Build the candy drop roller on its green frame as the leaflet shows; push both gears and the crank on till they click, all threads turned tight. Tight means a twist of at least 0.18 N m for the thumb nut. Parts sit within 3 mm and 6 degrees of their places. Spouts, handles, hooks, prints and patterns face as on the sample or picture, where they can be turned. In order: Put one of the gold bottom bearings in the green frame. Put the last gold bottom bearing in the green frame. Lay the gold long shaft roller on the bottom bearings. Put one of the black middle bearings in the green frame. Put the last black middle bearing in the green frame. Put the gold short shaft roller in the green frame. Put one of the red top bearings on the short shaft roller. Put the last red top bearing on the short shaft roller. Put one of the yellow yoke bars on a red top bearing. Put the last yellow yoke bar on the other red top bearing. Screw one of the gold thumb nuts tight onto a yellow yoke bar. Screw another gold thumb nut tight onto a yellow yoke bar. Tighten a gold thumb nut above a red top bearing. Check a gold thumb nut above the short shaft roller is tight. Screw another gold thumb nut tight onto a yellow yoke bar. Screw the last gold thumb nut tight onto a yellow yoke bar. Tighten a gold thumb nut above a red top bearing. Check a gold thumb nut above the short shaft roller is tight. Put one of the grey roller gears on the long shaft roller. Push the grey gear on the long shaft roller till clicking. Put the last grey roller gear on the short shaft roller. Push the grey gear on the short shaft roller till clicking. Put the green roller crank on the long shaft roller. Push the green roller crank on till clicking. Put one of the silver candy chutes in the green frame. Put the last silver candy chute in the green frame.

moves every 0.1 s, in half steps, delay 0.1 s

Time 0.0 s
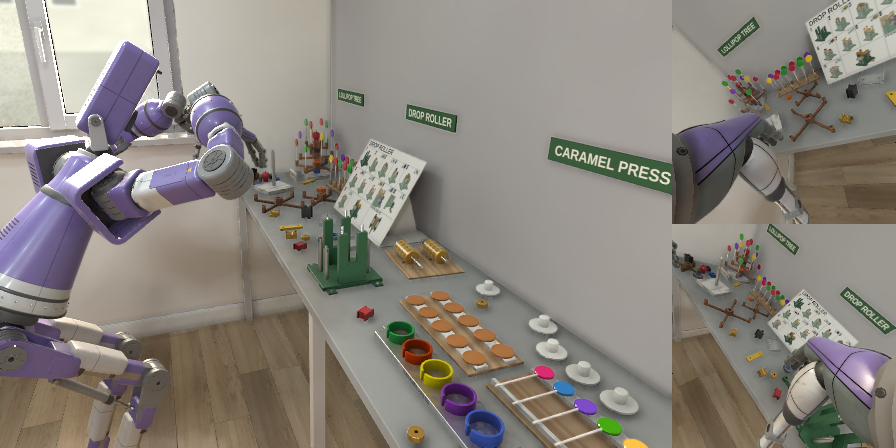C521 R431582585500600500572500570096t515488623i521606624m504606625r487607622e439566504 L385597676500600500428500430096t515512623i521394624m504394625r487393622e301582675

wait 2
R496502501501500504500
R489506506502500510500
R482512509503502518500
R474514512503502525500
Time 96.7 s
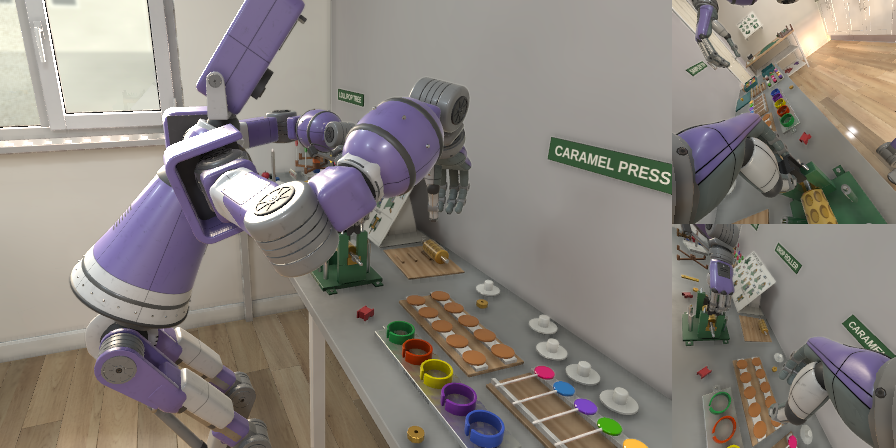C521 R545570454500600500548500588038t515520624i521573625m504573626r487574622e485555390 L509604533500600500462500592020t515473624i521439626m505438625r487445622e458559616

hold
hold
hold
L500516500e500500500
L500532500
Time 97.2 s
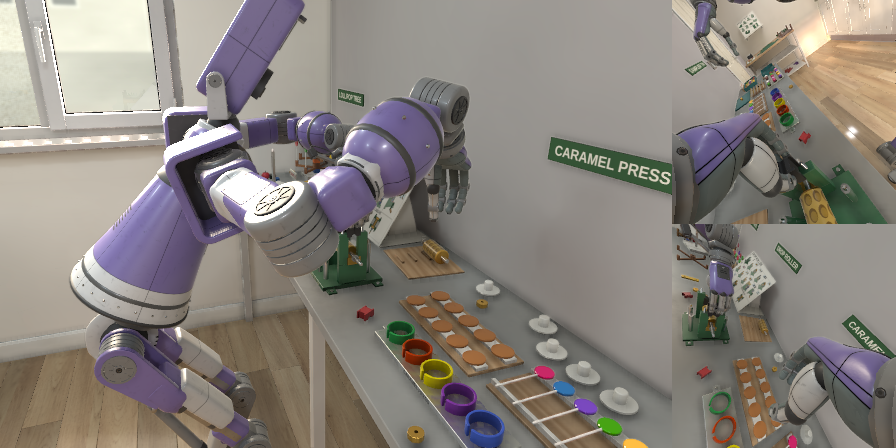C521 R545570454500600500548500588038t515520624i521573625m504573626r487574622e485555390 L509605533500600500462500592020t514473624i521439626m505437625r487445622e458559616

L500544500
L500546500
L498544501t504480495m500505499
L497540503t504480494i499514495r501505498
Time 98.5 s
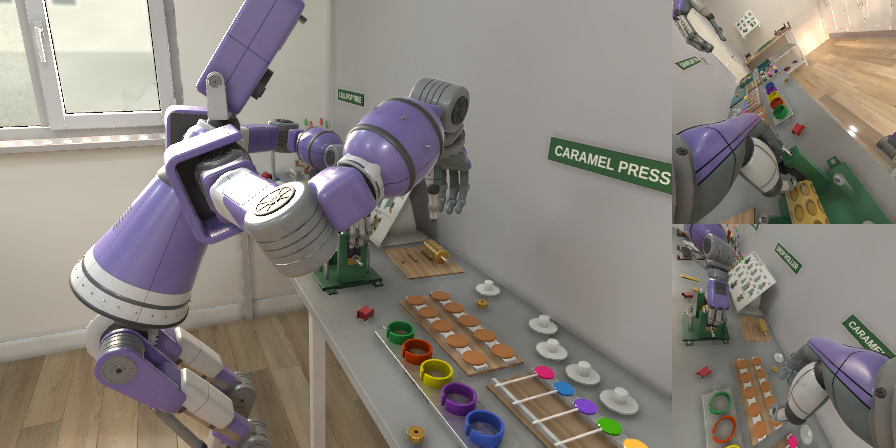C521 R545570454500600500548500588038t515520624i521573625m504573626r487574622e485555390 L509618532501600500463501593020t514473624i521439626m504438626r487443622e458566615

hold
L500500500500500500500
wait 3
Lt503486496i500509497m500503499r501504499
L499502503500498500500t501496499i500503499m500501499r500501500
L497504503501496502500t500501500i500499500m500499500r500499500
Lt500501500i500499500m500498500r500498500
Lt500502500i500498500m500498500r500498499
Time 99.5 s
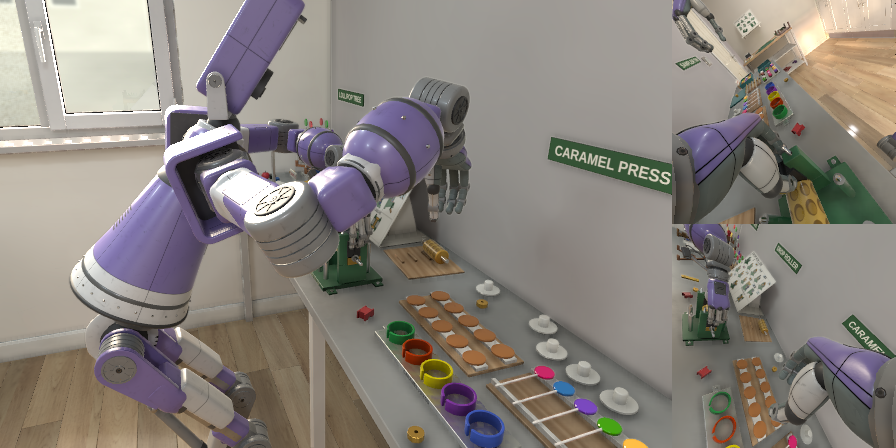C521 R545570454500600500548500588038t515520624i521573625m504573626r487574622e485555390 L509618532501600500462501593022t514475624i521438626m504437626r487442623e458566615

Lt500502500i500498500m500498500r500498499
Lt500505500i499492499m500494500r500494499
Lt501506500i500490499m500491500r500490499
Lt501503500m500493500r501487500
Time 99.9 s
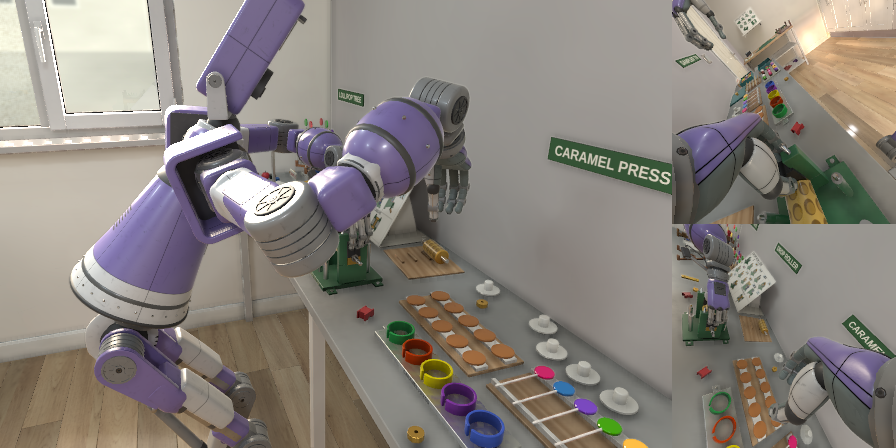C521 R545570454500600500548500588038t515520624i521573625m504573626r487574622e485555390 L509619533500600500461500592029t514478624i521434626m504433626r487438622e458566615

Lt501500500r501492500
Lt500499500i500499500
hold
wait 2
L500494500
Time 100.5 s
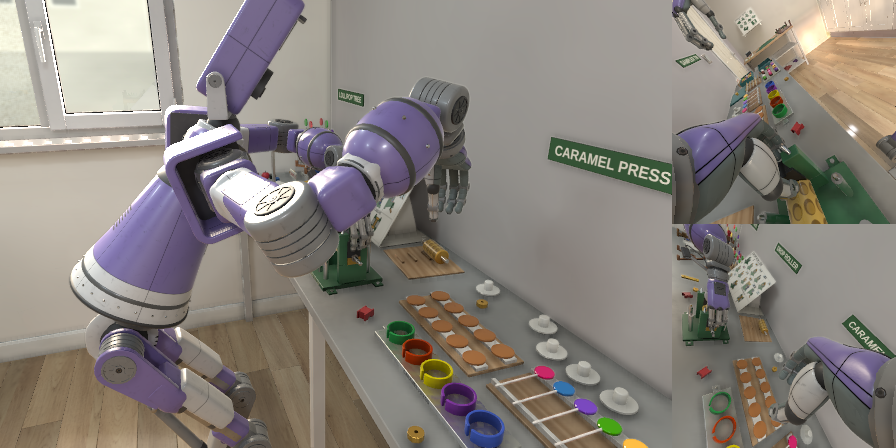C521 R545570454500600500548500588038t515520624i521573625m504573626r487574622e485555390 L509619533500600500461500592039t515480624i521426625m504426626r488426621e458566615

L500474500
L500450500
L500422500
L500410500
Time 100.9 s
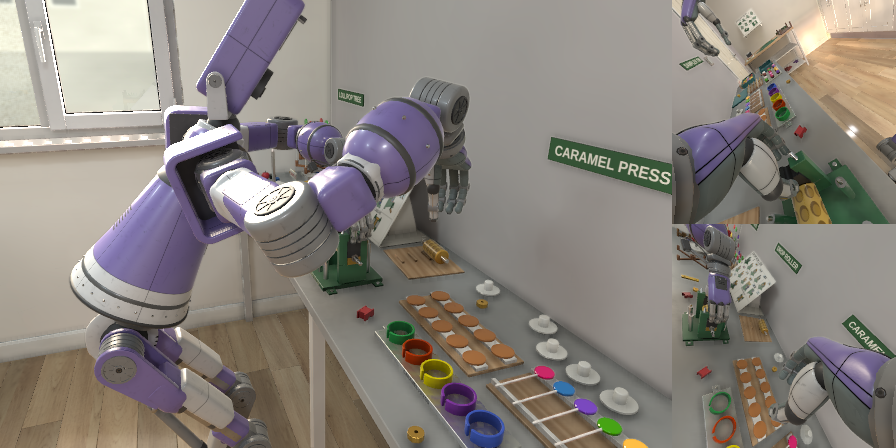C521 R545570454500600500548500588038t515520624i521573625m504573626r487574622e485555390 L509612533500600500461500592039t515480624i521426625m504426626r488426621e458564616

L500418500e502458499
L499444498e503466497
L499472498
L500490500
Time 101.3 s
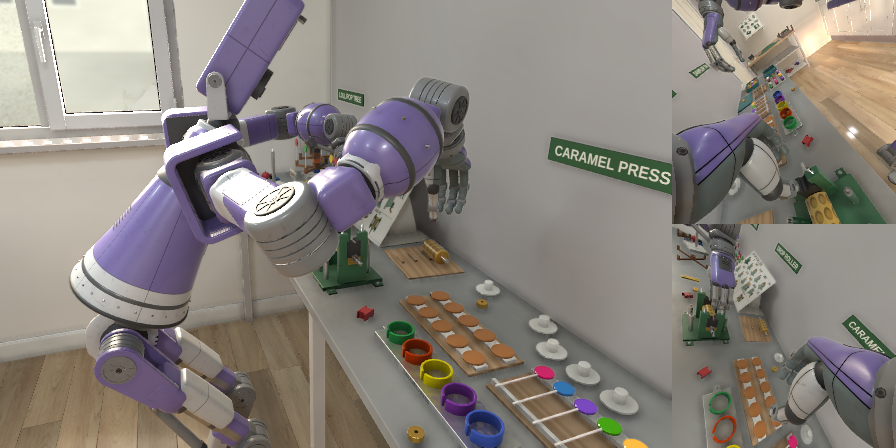C521 R545570454500600500548500588038t515520624i521573625m504573626r487574622e485555390 L509597533500600500461500592039t515480624i521426625m504426626r488426621e458556616

hold
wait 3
L500502500
hold
L500502500
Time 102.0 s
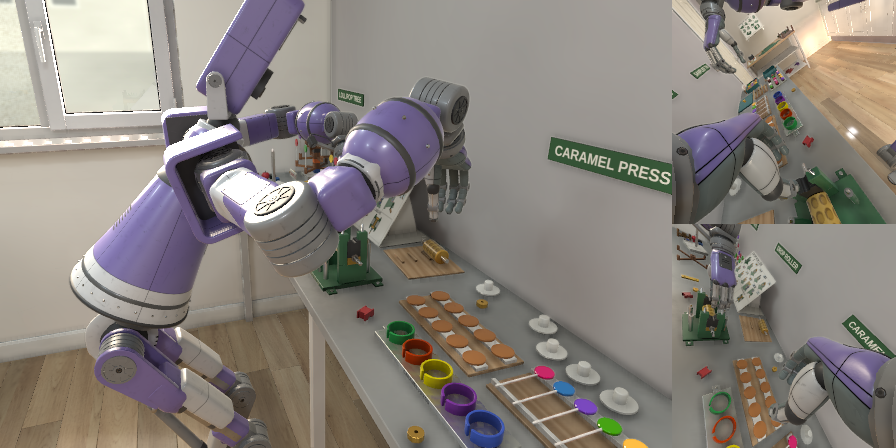C521 R545570454500600500548500588038t515520624i521573625m504573626r487574622e485555390 L509597533500600500461500592039t515480624i521426625m504426626r488426621e458555616

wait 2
L503502501500498500500
L517506511500490500500t500506500i500494500m500494500r500494500
L536514523500478500500t500511500i500490500m500489500r500489500
L562524541500460500500i500491500
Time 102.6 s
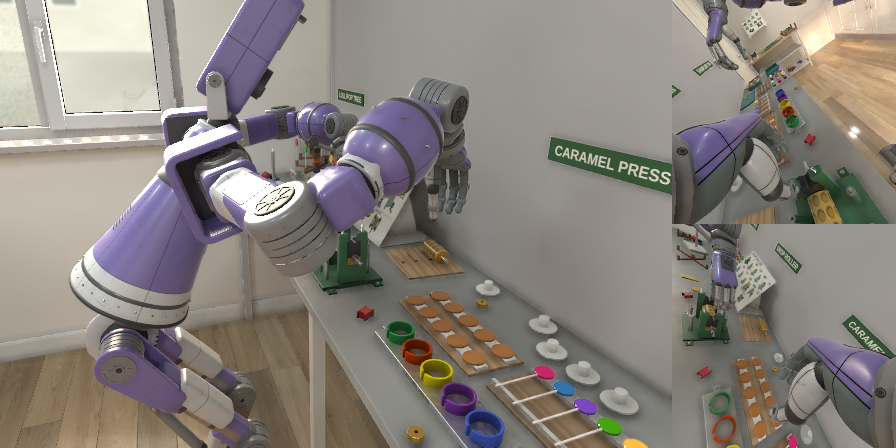C521 R545570454500600500548500588038t515520624i521573625m504573626r487574622e485555390 L511598534500600500457500590045t515483625i521423625m504423626r488423621e458555616

L582532553500446500500
L595536560500438500500e509504495
L601538565499434498500e515504490
L606540567501432497500e522506485
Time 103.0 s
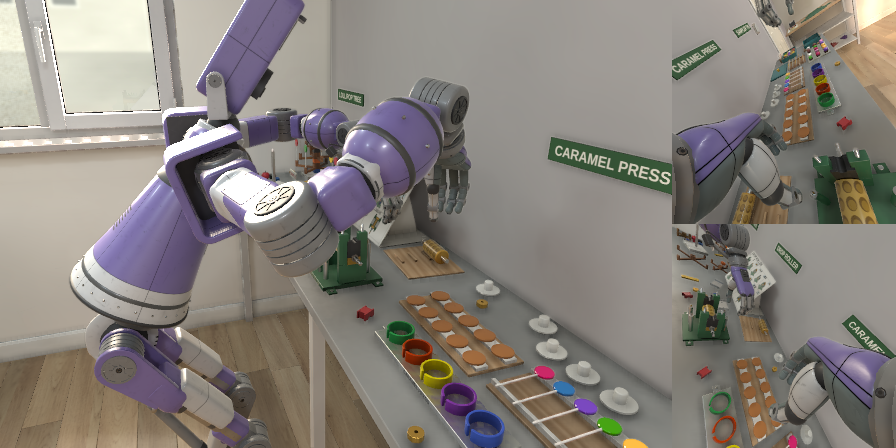C521 R545570454500600500548500588038t515520624i521573625m504573626r487574622e485555390 L528605545499600500427500568060t515491624i521416625m504416626r488415621e459557615

L604540566501432497500e532512477
L606540567502432499500e540514470
L604540568502432499500e544516464
L604540566501432497500e550518456
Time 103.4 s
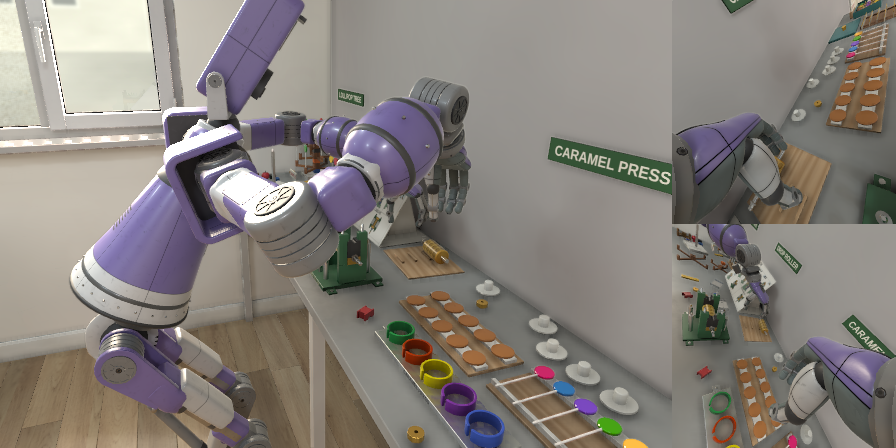C521 R545570454500600500548500588038t515520624i521573625m504573626r487574622e485555390 L549613558499600500404499527060t515491624i521416625m504416626r488415621e465559611

L604540566501432497500e554520445
L589542556501442497500e553522442
L572544544501454497500
L544544526501472497500
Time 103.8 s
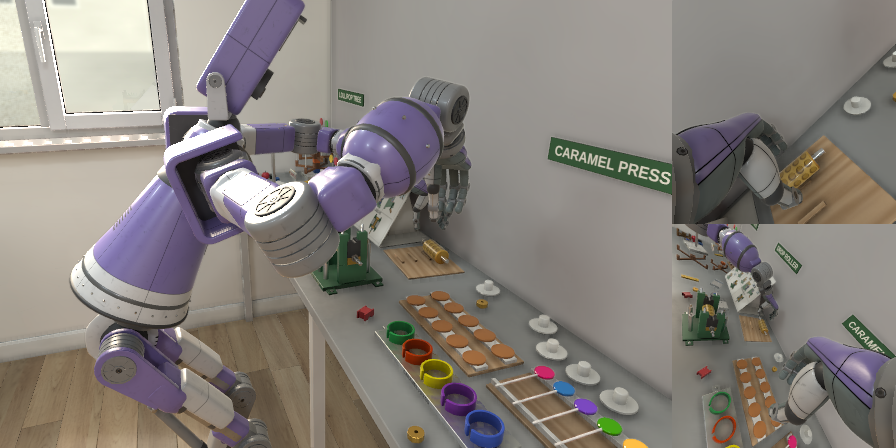C521 R545570454500600500548500588038t515520624i521573625m504573626r487574622e485555390 L569622570500600500401500484060t515491624i521416625m504416626r488415621e476563600

L519540512502486499500
L506526504
hold
hold
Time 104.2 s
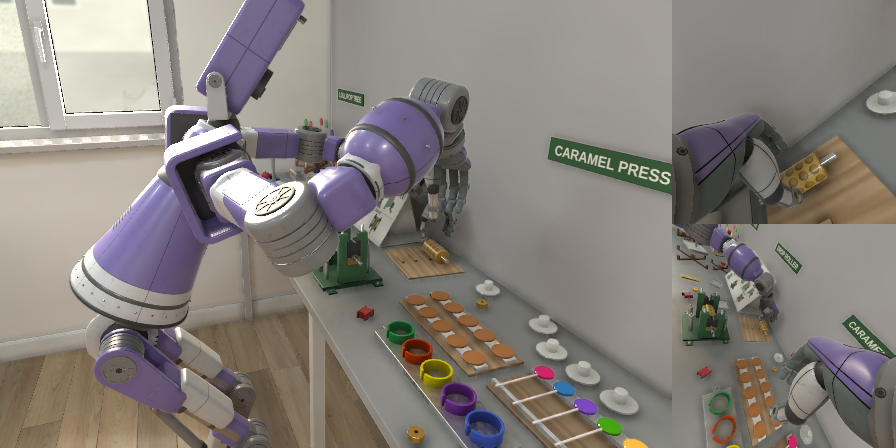C521 R545570454500600500548500588038t515520624i521573625m504573626r487574622e485555390 L573628573500600500403500474060t515491624i521416625m504416626r488415621e480568594

hold
L500520500
L501540502499502498500
L503556501
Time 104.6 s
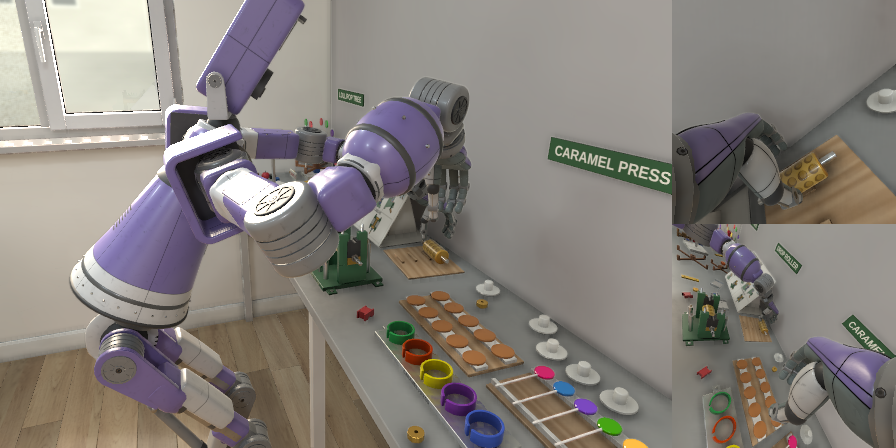C521 R545570454500600500548500588038t515520624i521573625m504573626r487574622e485555390 L573631573500600500403500474060t515491624i521416625m504416626r488415621e480568594

L503556503
L502550499500502500500
L500538500
L500520500e502504495
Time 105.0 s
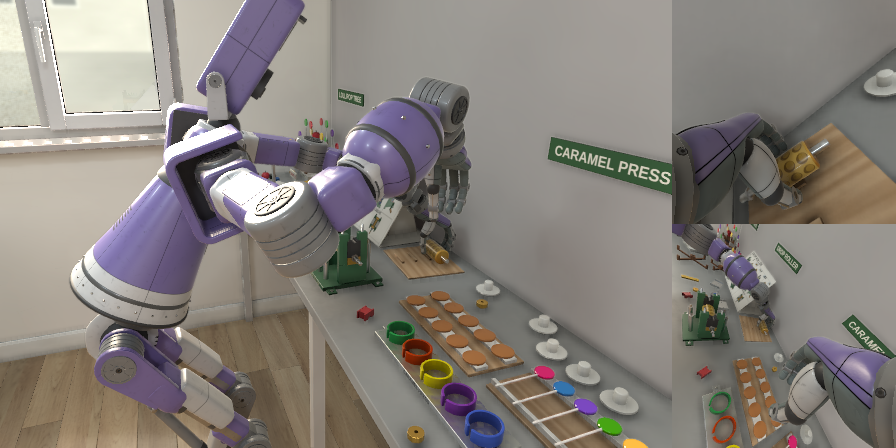C521 R545570454500600500548500588038t515520624i521573625m504573626r487574622e485555390 L574641573501600500403500476060t515491624i521416625m504416626r488415621e480575592

hold
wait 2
Lt500496500i500503500m500503500r500503500
Lt500494500i500505500m500505500r500505500
Li500505500m500505500
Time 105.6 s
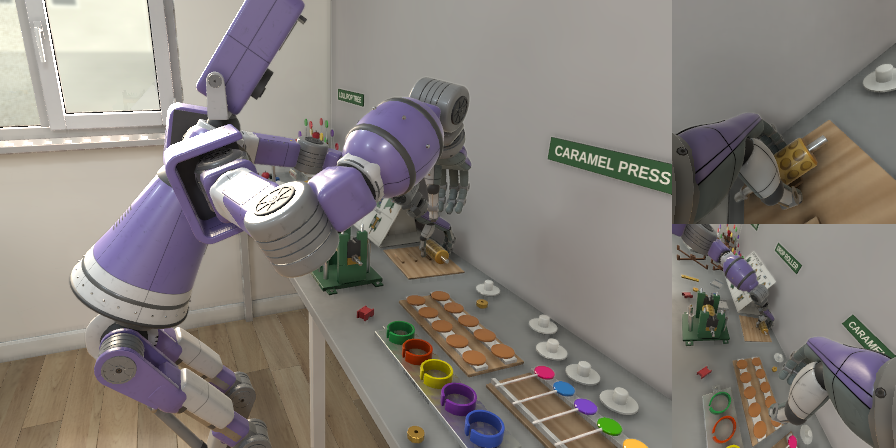C521 R545570454500600500548500588038t515520624i521573625m504573626r487574622e485555390 L574643573501600500403501476059t515490624i521417625m504416626r488416621e480575591

Lt500495500i500505500m500505500r500505500
Lt500496500i500505500m500506500r500505500
Lt500496500i500505500m500506500r500505500
Lt500496500i500505500m500506500r500505500
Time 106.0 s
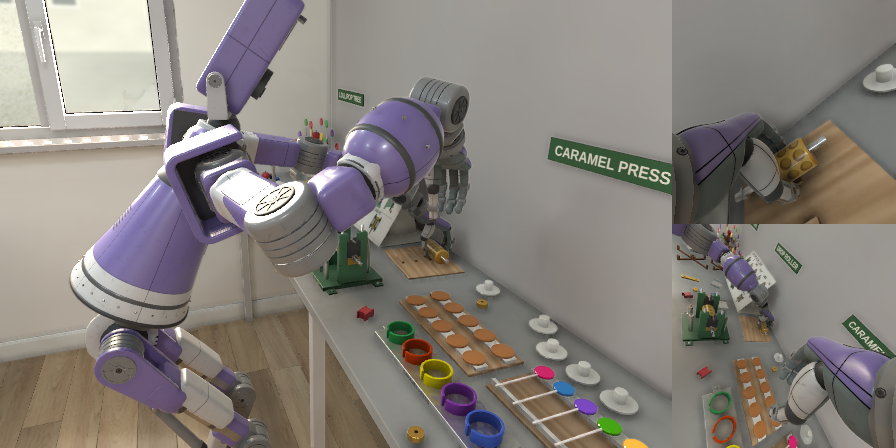C521 R545570454500600500548500588038t515520624i521573625m504573626r487574622e485555390 L574643573501600500403501476045t515484625i521423625m504423626r488422621e480575591

Lt500496500i500505500m500506500r500505500
Lt500500499i500501500m500501499r500505500
Lt501486497i500507498m500504498r500501500
Lt502472492i499515496m500508497r500503499
Lt503462487i499521494m500512496r500505499
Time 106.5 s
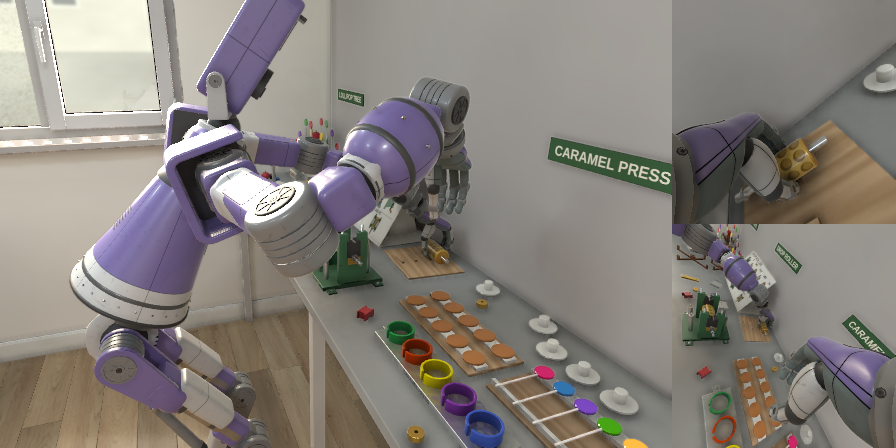C521 R545570454500600500548500588038t515520624i521573625m504573626r487574622e485555390 L574643573501600500403501476039t515481624i521427625m504427625r488427622e480575591

Lt503464488
Lt503464487i500521494m500513496
Lr500506499
hold
hold
